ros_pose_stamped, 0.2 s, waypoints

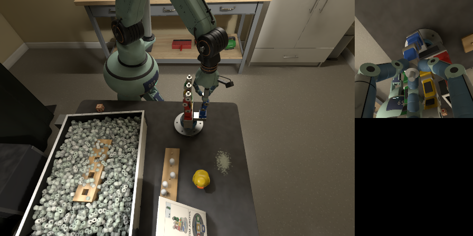R 446 -104 239, -4 5 -100, -54 -84 -2, 17, tips 0 -17 145, 13 8 144, -16 8 145. Base. Camera 640 -603 802, -34 49 -81, 86 51 -5
pose: {position: {x: 0.4463, y: -0.1044, z: 0.2392}, orientation: {x: -0.960, y: 0.279, z: 0.026, w: 0.016}}
gripper: {position: 0.0166}
thumb: {thumb_x: 0.0000, thumb_y: -0.0167, thumb_z: 0.1449}
index: {index_x: 0.0127, index_y: 0.0080, index_z: 0.1442}
middle: {middle_x: -0.0155, middle_y: 0.0076, middle_z: 0.1451}
base: {forward: 0.0000, left: 0.0000, turn_left: 0.000}

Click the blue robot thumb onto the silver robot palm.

pose: {position: {x: 0.4468, y: -0.1057, z: 0.2432}, orientation: {x: -0.959, y: 0.280, z: 0.024, w: 0.016}}
gripper: {position: 0.0021}
thumb: {thumb_x: 0.0000, thumb_y: 0.0036, thumb_z: 0.1337}
index: {index_x: -0.0108, index_y: -0.0063, index_z: 0.1266}
middle: {middle_x: 0.0104, middle_y: -0.0070, middle_z: 0.1268}
